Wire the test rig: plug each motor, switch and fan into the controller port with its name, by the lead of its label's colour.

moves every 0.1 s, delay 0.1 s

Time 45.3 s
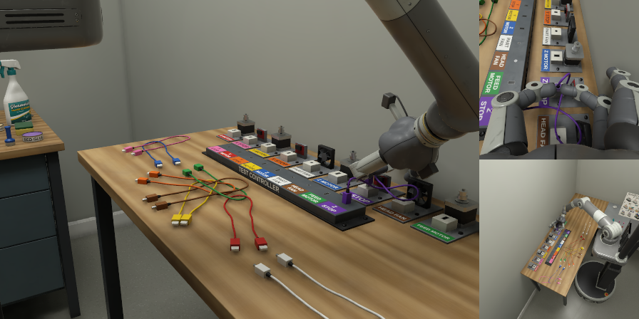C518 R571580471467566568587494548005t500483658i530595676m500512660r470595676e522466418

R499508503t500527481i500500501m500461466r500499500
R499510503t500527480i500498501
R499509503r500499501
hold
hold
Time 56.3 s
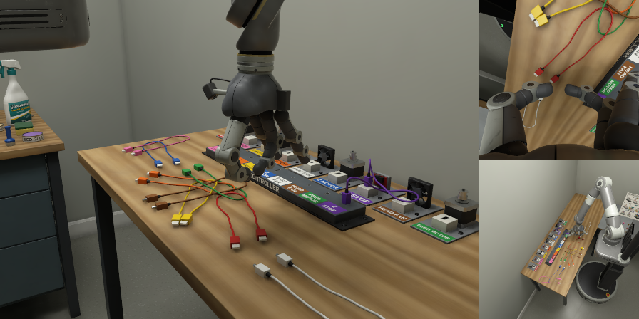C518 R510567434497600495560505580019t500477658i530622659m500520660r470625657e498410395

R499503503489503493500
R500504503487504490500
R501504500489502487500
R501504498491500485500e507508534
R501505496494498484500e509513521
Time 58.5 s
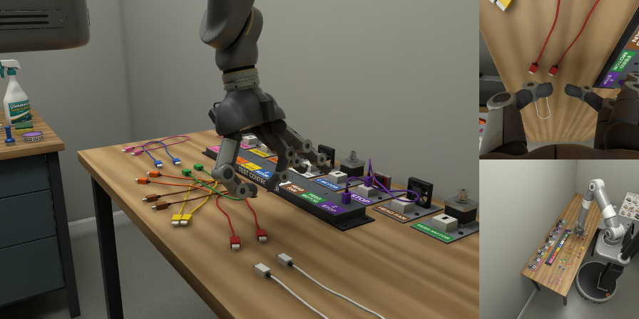C518 R514573430515598487582495556019t500477658i530622659m500520660r470625657e501411409

R501494494516520507500
R500496493514518505500
R498499493512515504500
R497502495510512503500
R498505498506508501500
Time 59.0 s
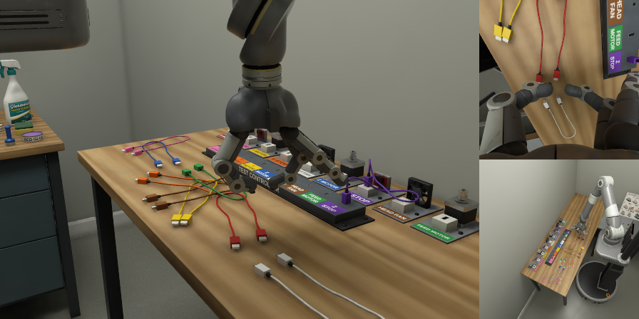C518 R514570427501599511597496523019t500477658i530622659m500520660r470625657e495408391

R499506500503505500500
hold
hold
hold
hold
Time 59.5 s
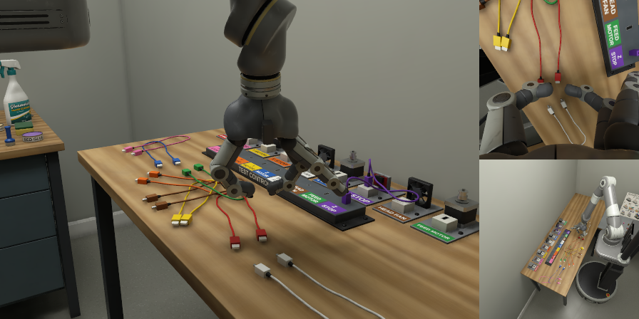C518 R514572426501599517599496514019t500477658i530622659m500520660r470625657e495411387

hold
R500513500501500501500
R500526499
R501530500e526516544
R501527501e525513555
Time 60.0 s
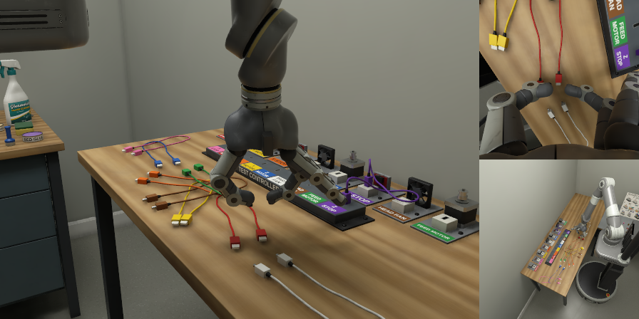C518 R513578426500598518599497514019t500477658i530622659m500520660r470625657e499415388

R501523501e520515546
R501518498e514514534
R501513498e509510525
R501508500e505507516
R500504501t500505500i500503498m500495500e502504509
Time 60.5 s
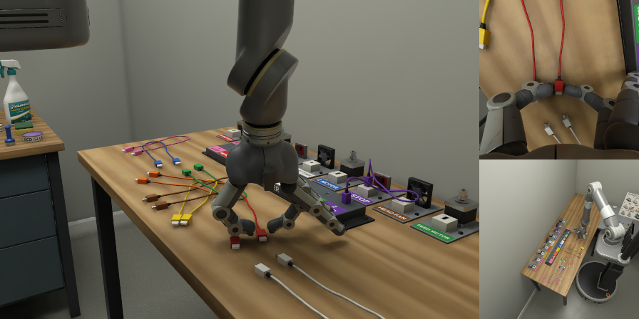C518 R514590426500598518599497514019t500477658i530622659m500520660r470625657e508423409

hold
Rt500505500m500495500
Rt500504500m500495500
Rt500501498i500499501m500495497r500498502
Rt500505496i500494505m500489493r500494505
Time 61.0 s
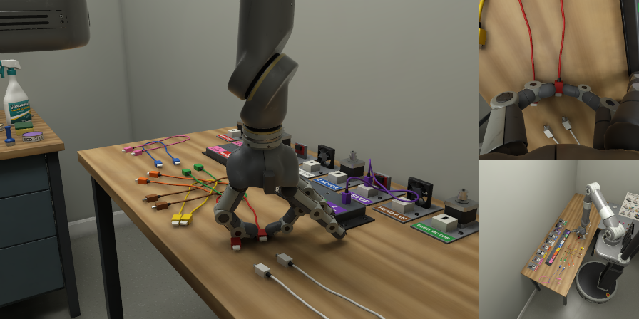C518 R514591426501598518599497514011t500481658i530624657m500516660r470625657e509424411

Rt500506496i500493506m500488493r500493506
Rt500505498i500492506m500492497r500493506
R498500502i500492506r500492506
R492499507t500507497i500492506m500490496r500492506
R486498512i500492505r500493505
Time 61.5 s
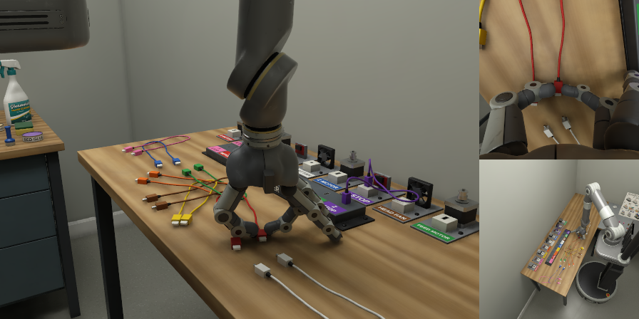C518 R514590426501598518599497514009t500482657i530616664m500514659r470616664e509423412

R480498518t500507496i500492505m500489494r500492505
R476500520t500508495i500492505m500487493r500493505e499501541
R480502517500500500500t500509495i500492505r500493504
R486504512t500506497i500496502m500490495r500497502
R492503506t500501499i500503498m500498499r500501499
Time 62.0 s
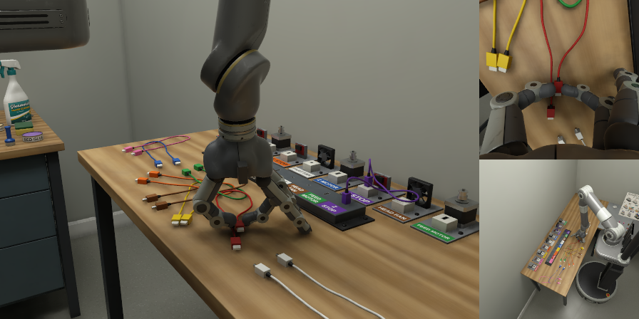C518 R504590435501598518599496513008t500482658i530604672m500514660r470609669e508423432

Rt500499500i500506497m500501500
Rt500497500i500505497m500503500r500499500
Rt500496500m500504500
Rt500495500m500504500
Rt500497500m500503500
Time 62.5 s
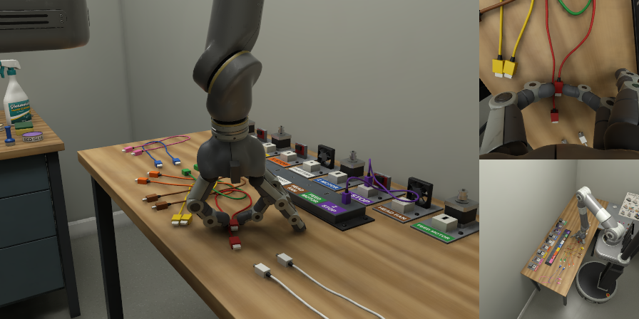C518 R502590436502598518599496513013t500480658i530607670m500516660r470611667e508424435

R500501500r500498502
R500500500r500497502
R500496500
R500491501r500496503
R499485500i500501499m500501500r500499501
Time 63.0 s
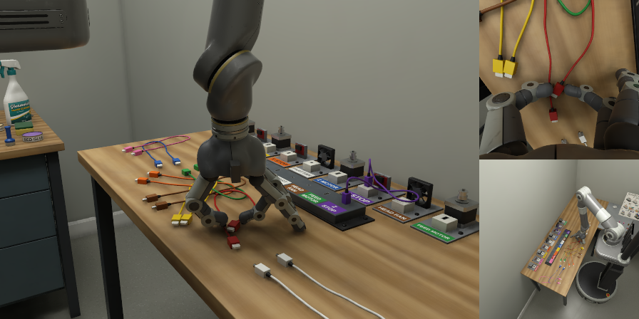C518 R502590436501598518599496513019t500477657i530608669m500519660r470610668e507423435

R499480500499501502500t500501500i500508495r500507495
R499478499493501505500i500511492r500512491e488474481
R500479496487501506500i500511492r500512491e487475482
R501480495481500505500i500509493r500509493e486479500
R499483495478500504500i500506495r500505496e486486522
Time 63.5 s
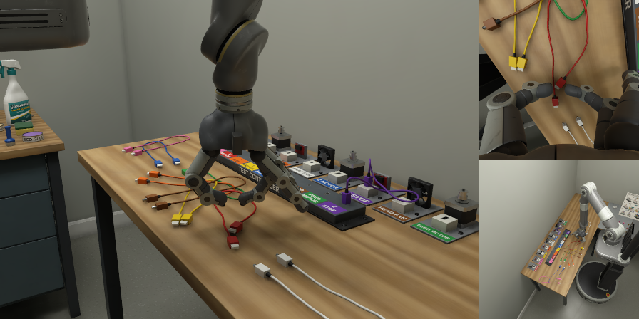C518 R502579435496600508599503512019t500478657i530617662m500520660r470619662e502412428

R500487498480499500500i500504497e486492542
R499492500484499497500r500501499e485497551
R500494499485499495500i500501499r500501499e484501551
R500496499485499493500e482505553
R500498501485498491500e480509554
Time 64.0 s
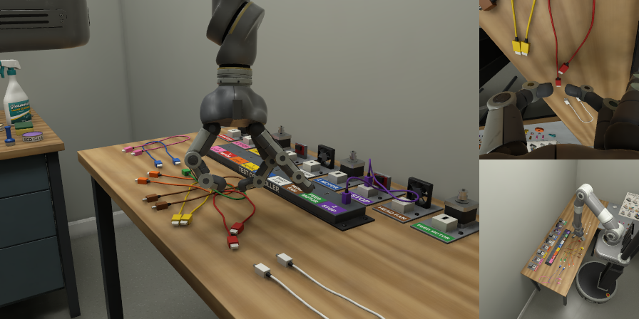C518 R501573433498597475599505511019t500478657i530624657m500520660r470623658e493407448

R500501502487498491500r500502498e483512547
R500503502490499492500
R500505500493500495500
R500505500495500497500
R500503500
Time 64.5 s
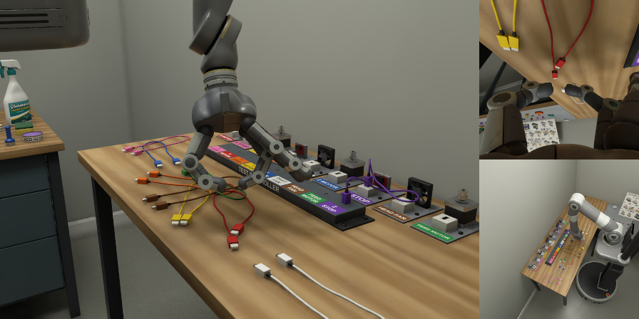C518 R502573433512589456599493513019t500478657i530624657m500520660r470623659e485414471

hold
hold
hold
hold
R502502501495508500500e514506487
R504503501490516499500e526513477
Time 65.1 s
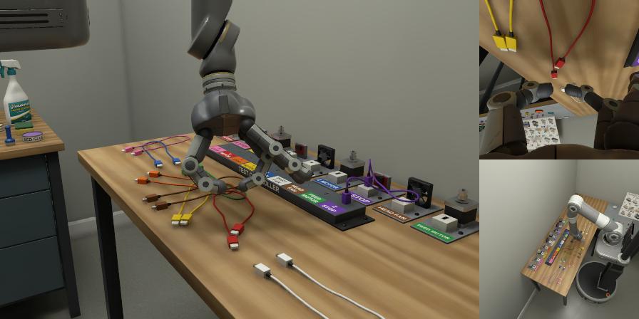C518 R502574433513588454599492513019t500478657i530624657m500520660r470623659e484415472

R506504501489520500500e528519478
R506505502488520500500e522524490
R504508503488520500500
R503511503489518500500
R503513501492514500500e515529497
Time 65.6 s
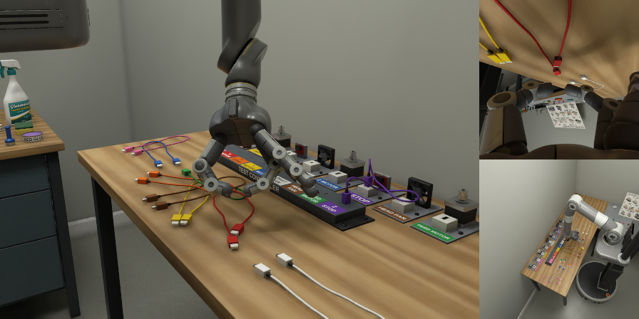C518 R504576433495576436597490480019t500478657i530624657m500520660r470623659e497426465

R502515500495508500500r500503497e514524493
R501517500498504500500e510522497
R500519500e506519501
R500519500
R500517500
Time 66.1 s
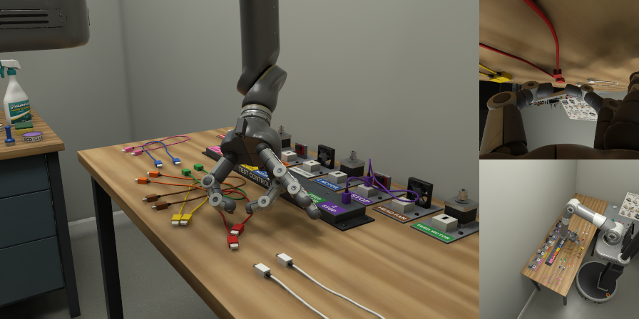C518 R504586434484570431593488466019t500478657i530624657m500520660r470622659e503441464

R500513500
R500508500
R500504500t500505500m500495500r500502498
Rt500504501
R501502500t500504501m500495500
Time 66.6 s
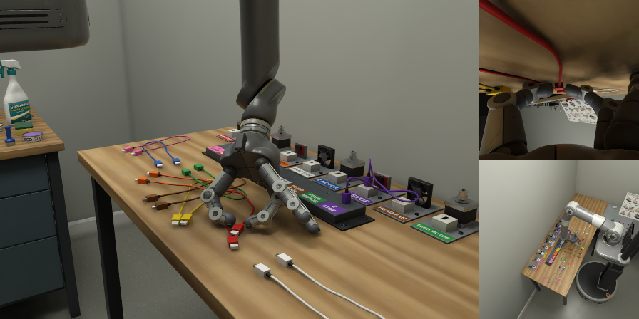C518 R504591434484571431593488466017t500479657i530624657m500519660r470622659e504445465

Rt500503501m500495500
Rt500503500m500500501
Rt500502499i500499501m500495498
Ri500496503m500494497r500501499
R502498499t500503499i500495504r500499500
R501492499i500495504m500493497r500499501
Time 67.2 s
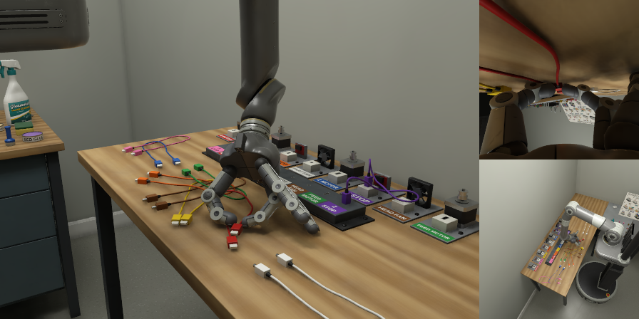C518 R504591434484571431593488467010t500481657i530624657m500514660r470621660e504445464

R500486499t500504498i500496504m500494497r500499501
R500481500t500505498i500495504m500493497r500499500
R500478500t500506497i500492506m500492496r500496503
R500481500i500492506m500491496r500494505
R499489500i500492505r500492505
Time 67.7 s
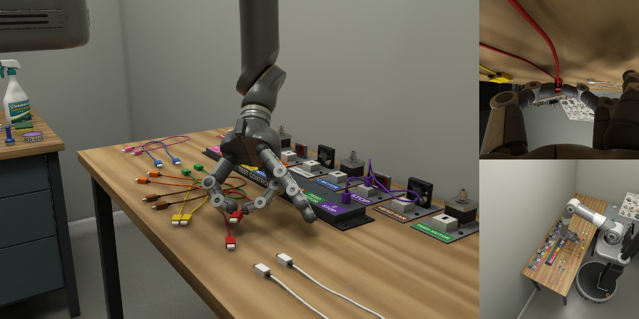C518 R505583434485571431593487466008t500481658i530615664m500513660r470616664e503437463

Ri500492505r500493505
R500500500i500492505r500497502
Ri500492505m500491495r500502499
R500499501501499499500i500492504
R497495506506496497500i500493503
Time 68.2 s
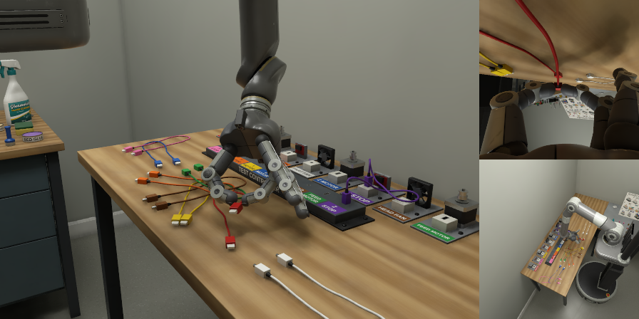C518 R504580434485571431593487466008t500481658i530603672m500513660r470606672e502435462

R494490513512492495500i500494503
R491486523517486494500t500507496m500490494
R489484531521482493500t500508496m500488493
R489485535523483494500t500509495m500486492e467456506
R490487536523486495500t500511494m500484490e465463510
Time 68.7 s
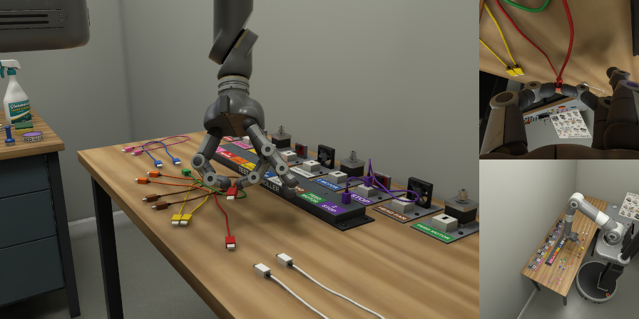C518 R501575444504586450597485482008t500481658i530595676m500513660r470608670e493418462

R492490532519491497500t500512493m500482489e469473512
R494492525514496498500e477483509
R496494520511498499500t500513492m500480488e485488505
R497495518511499499500t500510495i500498500m500486492r500499501e494491496
R497495522512502499500t500507496i500498501m500490495e508492478
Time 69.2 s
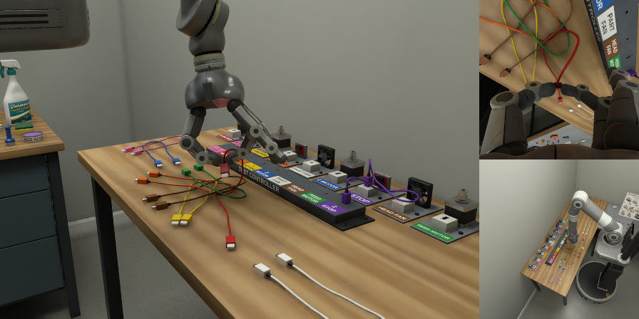C518 R497570460514597481598484493008t500482658i530595676m500513660r470608670e478404467

R496494527514504499500i500499500e519494463
R498494531516508497500t500508495i500501500m500488493e524498458
R498493535517513496500t500510495m500486492e527504456
R498493539518518496500t500511494m500484491
R500494541518523495500t500512493m500482489r500502498
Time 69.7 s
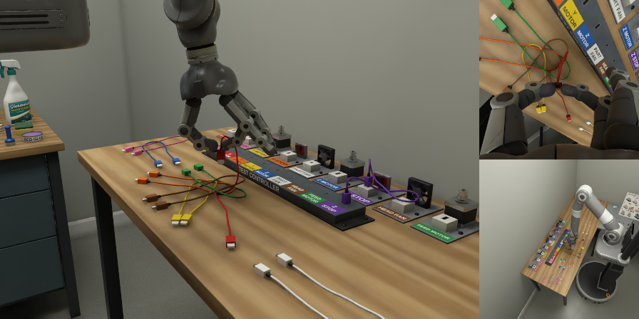C518 R494567476518598505596484476008t500482659i530594677m500513660r470606672e487402451

R501495542517528494500t500513492m500480488
R501496540515532493500
R500498537513534492500
R501499534510534491500e503523534
R502500531508534492500
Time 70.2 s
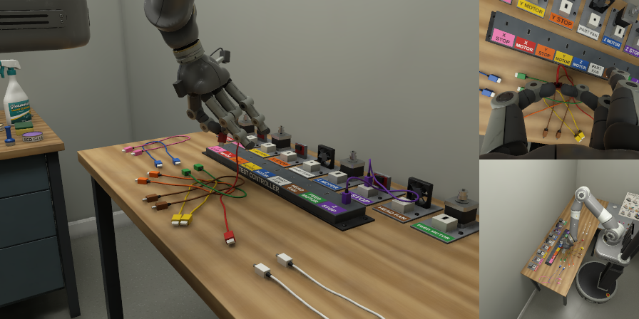C518 R494564497536592518567488427008t500482659i530594677m500513660r470602674e496412449

R503502528506535492500
R502502527505535492500
R503502527503535492500e479518546
R504503525502535492500e479521542
R506505523501535492500e479522539
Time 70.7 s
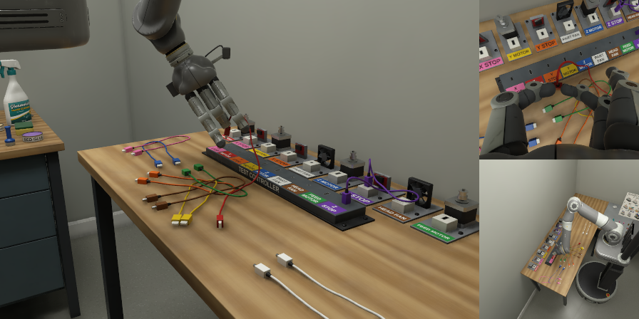C518 R496564513554584497506493400008t500482659i530594677m500513660r470602674e489422473

R506505523501535493500e479525536
R506506522500535493500e482529532
R507507521499535494500e484533529
R508509518498532495500e486536525
R509510516498528495500e488538521
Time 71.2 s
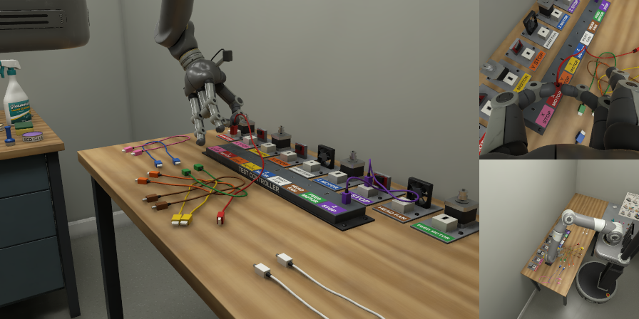C518 R499567524550577461442497419008t500482659i530594677m500513660r470602674e478437491

R508511512498522496500t500512493m500482489e491536516
R507511509499516496500t500513492e493530511
R506509505499509497500t500512492r500506496
R504506503499504499500t500509495i500499500m500487493
Rt500507496m500490495
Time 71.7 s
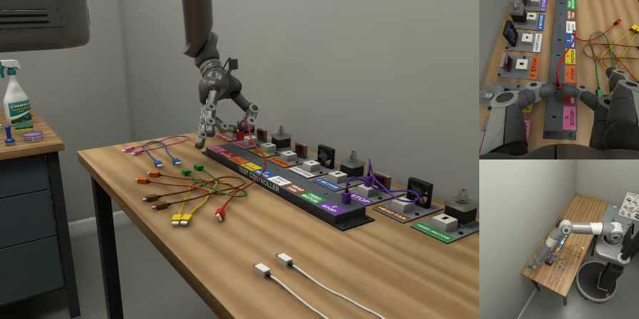C518 R503573530537572441416499446008t500482659i530594677m500513660r470602674e473455499

hold
R500500500i500501500
hold
hold
R500500500500501500500
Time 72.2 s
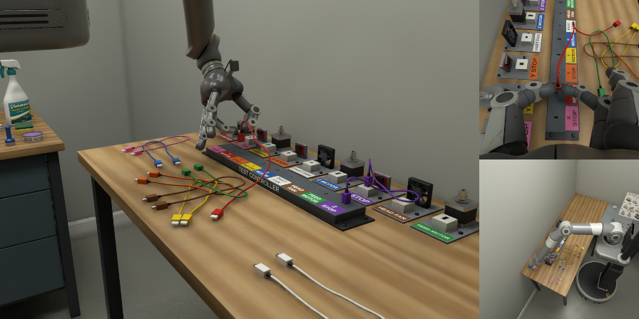C518 R503574530536572441415499447008t500482659i530594677m500513661r470602674e473456499

hold
hold
hold
R498505503501499499500
R497510505501498498500
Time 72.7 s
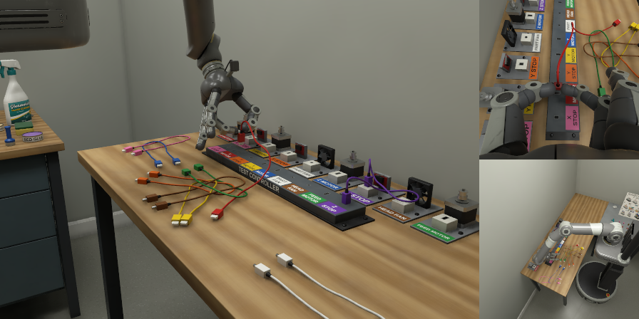C518 R503574530536572440415500448008t500482659i530594677m500513661r470602674e473457500

R497510505
R498508503501499499500
R500506500
R500504499
R500502500
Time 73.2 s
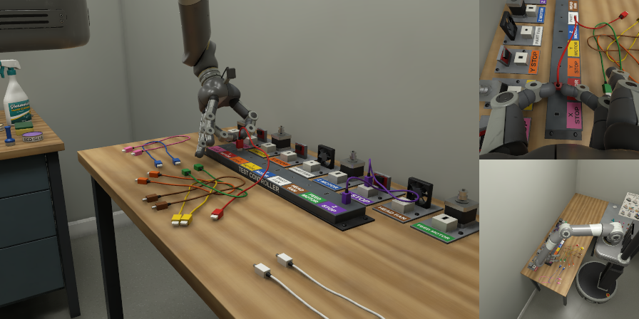C518 R502579532539572442416502446008t500482659i530594677m500513661r470602674e471460501

R500502500
hold
R501501500
R501501500
R500502499i500500499m500489494
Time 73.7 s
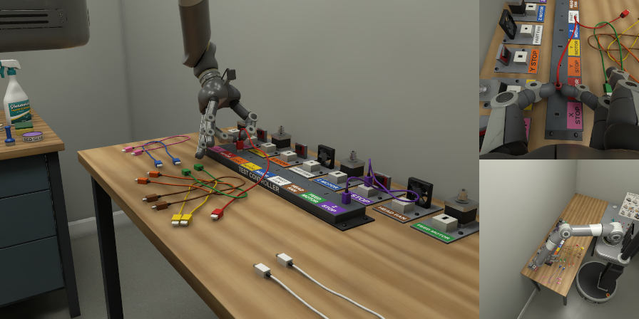C518 R502579532539572442416502446008t500482659i530594677m500513661r470602674e471461501

Rt500508495m500487493
R501502499t500510494m500486491
R500503499t500511494m500484491
Rt500512493m500482489
Rt500513492m500480488
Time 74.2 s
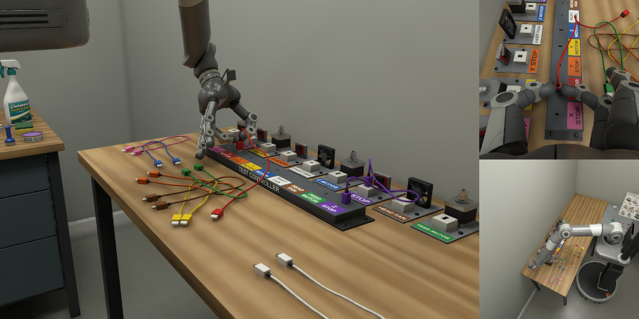C518 R502580532539572442416502446008t500482659i530594676m500513660r470602674e471461501

hold
hold
R500502499500499499500
R500503498501498498500m500480487
R500505497501498498500t500514492
R500507497m500480488
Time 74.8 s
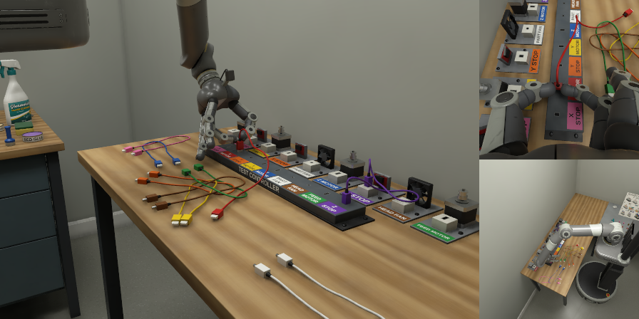C518 R502580532541572444417505445008t500482659i530594676m500513660r470602674e471460501

R500509497
R500510498
R500509498
hold
hold
R500511496t500520487i500503499m500470480r500507495
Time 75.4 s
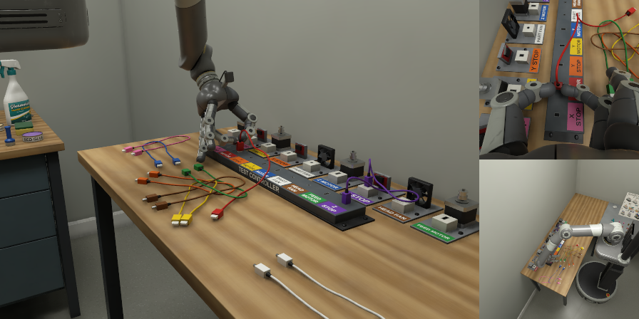C518 R502581532543571444417506444008t500482659i530594676m500513660r470602674e470461502

R501514495t500526481m500462469
R501515495t500527480i500501500m500461468r500506496
hold
R500508496i500498501
R500504497
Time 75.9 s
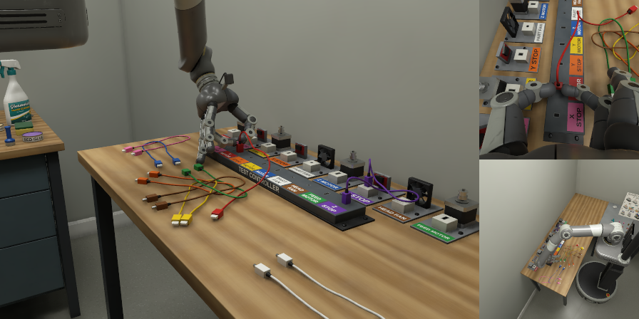C518 R502582532543571445417506444008t500482658i530596676m500514660r470603673e470462502

R500503498
hold
hold
R500501499t500515491m500477486r500502499
R500500500t500500499m500499500r500501500
R500499501t500498500m500501500
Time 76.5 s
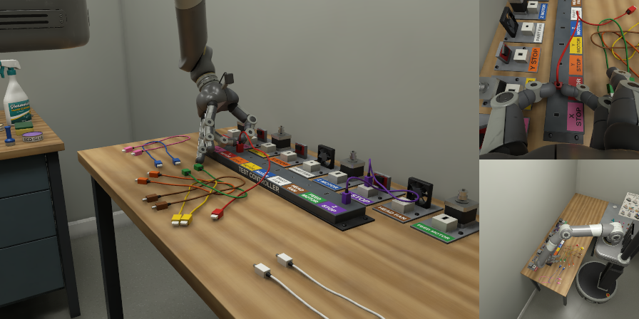C518 R502582532542571444417505444008t500482659i530595676m500513660r470603673e470461502

R499498502t500497500m500503500
R498496504t500496500m500504500r500499501
R496493506t500495500i500510495m500506500r500507496
R492487509t500497500i500519489r500513491
R489484511501500501500t500499500i500520488r500514489
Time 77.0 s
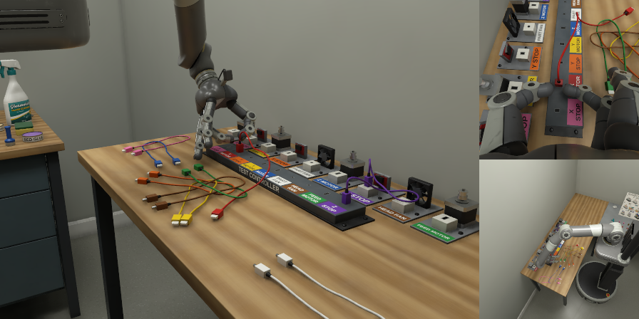C518 R500578535542572444417505444018t500477658i530604672m500519660r470609669e468460503

R488487506509500504500i500518488r500513490
R486492497517500507500i500511492r500510492e525455477
R485493491521500509500i500507494
R483496487523500510500r500503497
R481499485524499511500i500503497
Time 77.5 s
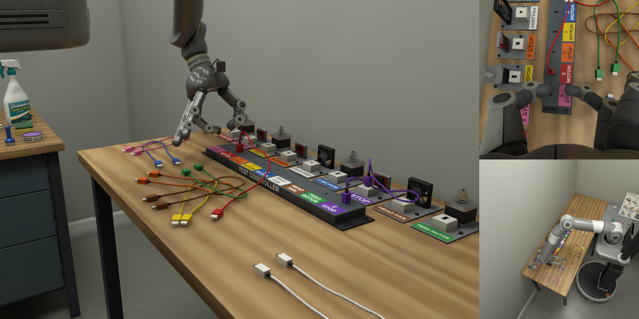C518 R493574535534587465417510446019t500477658i530622659m500520660r470624658e476443495

R480501480524498513500
R479500477524498514500r500504497e531469449
R479501474524498515500
R480501473521498517500r500502498
R481501472519498517500
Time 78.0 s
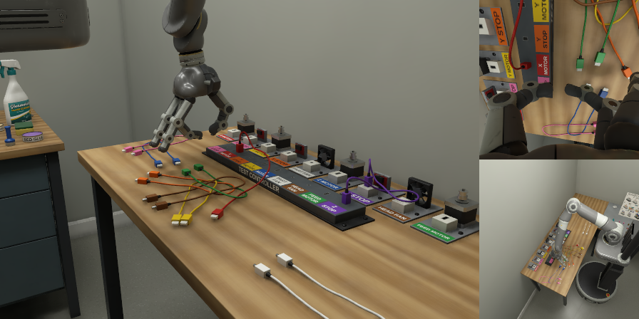C518 R481574524511599507415513448019t500477658i530624657m500520660r470625657e491424471

R482500471517498518500e532504441
R482500468514498521500
R487500472512499519500e523510449
R493500482508500512500e519516457
R496502490504500507500e518522460
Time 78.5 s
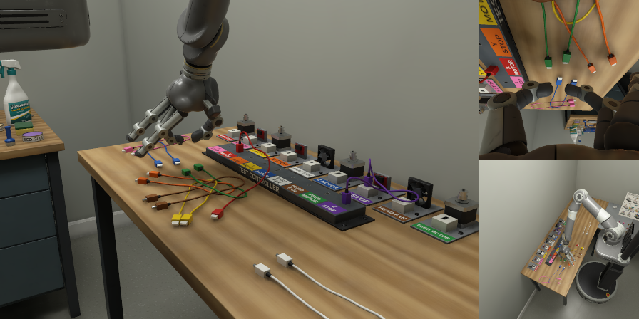C518 R472573510479592532415498448019t500477658i530625657m500520660r470624657e506424443

R496502492502500507500e517526460
R498501493502500506500
R499501496502500504500
R499501499502500502500
R499500500501500501500
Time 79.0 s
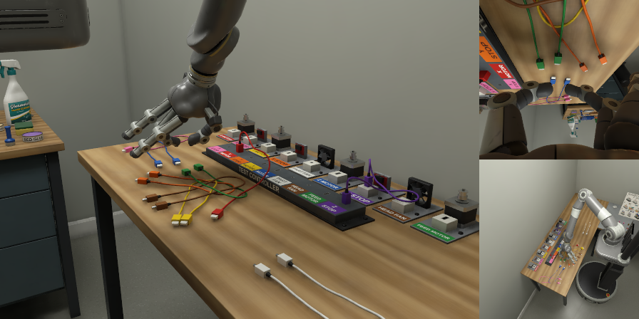C518 R471574507470588536415492448019t500477658i530625657m500520660r470624657e513435425

hold
hold
hold
hold
R503509496504502504500
R505517492509504508500
